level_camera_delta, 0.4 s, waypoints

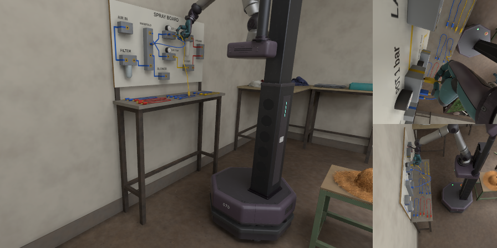R -74 -200 1639, -83 38 -42, 35 93 14, 0, tips 14 40 104, 19 54 108, 7 45 62, -10 43 56, -22 42 51. Base. Camera 996, 0 25 97, 100 -2 0

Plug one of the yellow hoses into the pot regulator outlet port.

R492496506501499501500t506518489i505479485m500500500r499500500l500500501 B500500500
